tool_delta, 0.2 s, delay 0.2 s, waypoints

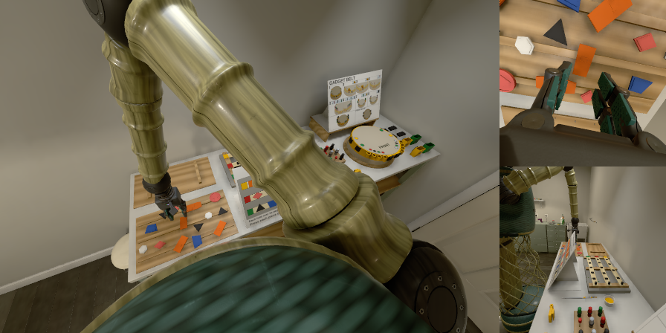R -314 728 356, 0 100 -1, -96 0 -28, 45. Base. Head -27 50. Camera 818, 0 76 65, 100 0 0

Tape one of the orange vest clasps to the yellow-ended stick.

R508496538502521498500 B500500500
